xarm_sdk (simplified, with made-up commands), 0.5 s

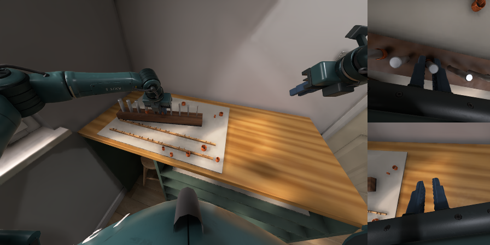R 473 -349 232, 64 0 -76, 0 -100 0, 15. L 590 117 59, 41 -5 -91, -10 -99 1, 14. Base. Head 1 42. Camera 113 2 418, 74 2 -67, 3 -100 0
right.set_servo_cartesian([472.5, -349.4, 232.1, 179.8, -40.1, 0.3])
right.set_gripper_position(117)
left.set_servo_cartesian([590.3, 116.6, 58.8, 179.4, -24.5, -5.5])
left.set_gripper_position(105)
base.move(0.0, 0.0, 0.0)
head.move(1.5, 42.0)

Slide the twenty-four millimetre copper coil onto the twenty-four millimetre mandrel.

right.set_servo_cartesian([472.7, -349.4, 232.3, 179.8, -40.1, 0.4])
left.set_servo_cartesian([590.0, 117.2, 56.8, 179.7, -24.2, -5.4])
left.set_gripper_position(259)
base.move(0.0, 0.2, 0.0)
